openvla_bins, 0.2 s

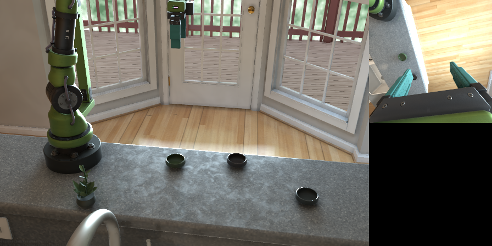R -18 -259 1252, 0 87 49, 16 -48 86, 94. Camera 706, 0 -87 -49

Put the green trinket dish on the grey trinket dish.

128 128 128 128 128 128 255
